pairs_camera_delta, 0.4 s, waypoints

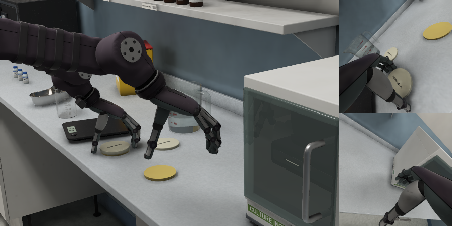R 21 78 1185, 5 95 32, 97 -12 21, 114, tips 15 -24 137, 21 109 141, 4 109 141, -13 110 136, -28 111 118. L -162 98 1659, 5 95 32, -97 13 -22, 105, tips 15 18 140, 21 -102 140, 4 -102 141, -12 -103 136, -28 -105 121. Camera 622, -5 -95 -31

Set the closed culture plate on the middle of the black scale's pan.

R: position x=+0 y=+0 z=+0 | L: position x=+0 y=+1 z=+0 grip=-22 thumb thumb_x=+0 thumb_y=-12 thumb_z=+0 index index_x=+0 index_y=+13 index_z=+0 middle middle_x=+0 middle_y=+12 middle_z=+0 ring ring_x=+0 ring_y=+12 ring_z=+0 little little_x=+0 little_y=+12 little_z=+0
